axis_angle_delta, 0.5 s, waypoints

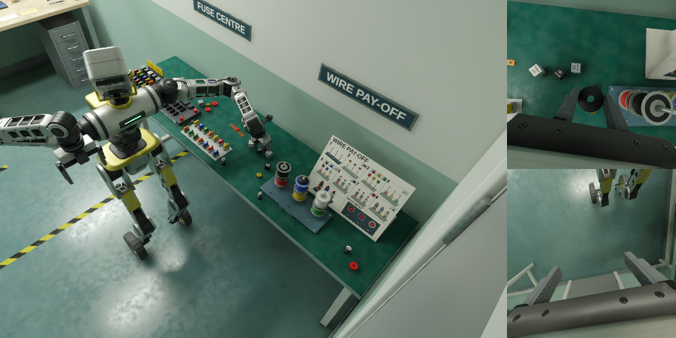R 297 -274 437, 0 0 -100, 0 100 0, 110. L 462 456 172, 7 41 -91, 98 -18 0, 42. Base. Camera 1166 -408 1315, -43 48 -77, 71 71 4

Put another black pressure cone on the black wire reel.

right position: 0.0 0.0 0.0
left position: 12.7 -1.5 5.7; rotation: 0.64 -0.73 -0.25 0.4; gripper: 3.2
base: 0.0 0.0 0.0
